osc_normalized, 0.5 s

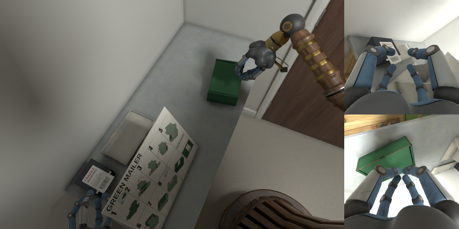R 675 -224 172, 27 37 -89, 41 79 45, 13, tips 0 -16 179, 17 0 179, 0 16 179, -16 0 179. L 603 592 149, 86 -47 -22, 19 -11 98, 54, tips 0 36 179, 37 0 179, 0 -37 179, -37 0 179. Base. Camera 293 396 972, 44 -25 -86, -59 -80 -7

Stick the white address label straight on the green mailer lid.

[0.001, 0.000, -0.001, 0.000, 0.000, 0.000, 0.86, 0.000, 0.000, 0.000, 0.000, 0.000, 0.000, 0.000, 0.000, 0.000, 0.000, 0.000, 0.000, 0.156, -0.147, -0.293, 0.007, 0.010, 0.008, 0.45, 0.000, 0.000, 0.000, 0.000, 0.000, 0.000, 0.000, 0.000, 0.000, 0.000, 0.000, 0.000, 0.000, 0.000, 0.000]
